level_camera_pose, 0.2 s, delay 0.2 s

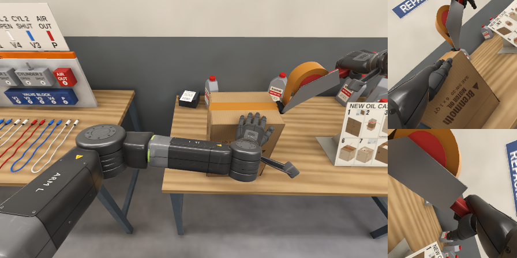R 511 304 562, 41 82 40, -38 -25 89, 10, tips 3 15 126, 20 41 65, 5 40 65, -10 34 62, -20 33 60. L 191 449 392, 17 90 40, -36 43 -83, 30, tips 55 -104 74, 27 -144 96, 4 -154 101, -18 -145 97, -40 -123 85. Base. Head 0 43. Camera 1482, 0 69 72, 100 0 0
R628576391541582540462475589010t500500500i500500500m500500500r500500500l500500500 L548612348517590540464543417030t500500500i500500500m500500500r500500500l500500500 B500500500 E500500

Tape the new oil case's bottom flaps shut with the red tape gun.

R624574391539583540463474589007t500507500i500502494m499502493r499502493l502502494 L548614348516592536463540416015t500500501i500505505m501507508r501506506 E499500
